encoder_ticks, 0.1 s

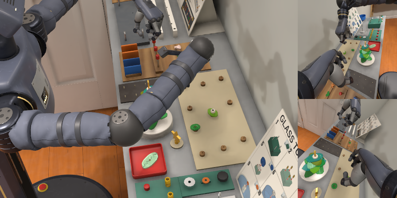R joints 99 18 -86 65 123 -76 -39, 570 4 1016, -14 0 -99, 4 100 -1, 25, tips 17 19 107, 17 74 108, 6 44 74, -10 40 66, -21 39 60. L joints 89 63 -65 111 111 -73 15, 460 178 1057, -22 -26 -94, -74 67 -1, 15, tips 17 -26 106, 17 -68 108, 6 -44 74, -10 -41 66, -21 -39 59. Torso joints 604. Camera 459 -1107 2012, -1 72 -69, 99 -7 -8
3170,2258,1072,2788,3452,1182,1607,25,17,19,107,17,74,108,6,44,74,-10,40,66,-21,39,60,3064,2768,1309,3309,3305,1219,2213,15,17,-26,106,17,-68,108,6,-44,74,-10,-41,66,-21,-39,59,604

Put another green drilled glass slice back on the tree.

3157,2277,1005,2825,3326,1371,1851,25,17,19,107,17,75,108,6,44,74,-10,40,66,-21,39,60,3065,2768,1309,3309,3306,1219,2213,15,17,-25,107,17,-68,108,6,-44,74,-10,-41,66,-21,-39,60,604
